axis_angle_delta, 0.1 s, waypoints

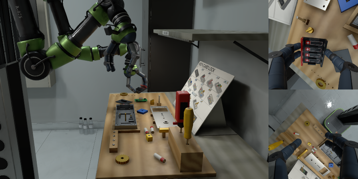R 431 -289 325, -14 -16 -98, -79 62 1, 60, tips 0 -39 146, 12 38 146, -12 38 146. L 541 241 112, 44 2 -90, -84 -34 -42, 56, tips 0 37 145, 12 -37 147, -12 -37 147. Base. Camera 438 -1057 465, 5 96 -27, 100 -6 0

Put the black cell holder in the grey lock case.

right position: 0.0 0.0 0.0; rotation: 0.01 -0.39 -0.92 0.5; gripper: 6.0; thumb: 0.0 0.0 -0.1; index: 0.0 0.1 0.0; middle: 0.0 0.0 0.0
left position: -2.2 -3.9 0.0; rotation: 0.36 -0.08 -0.93 28.0; gripper: 4.2; thumb: 0.0 -1.6 -0.4; index: 0.0 1.4 -0.2; middle: 0.0 1.4 -0.2
base: 0.0 0.0 0.0
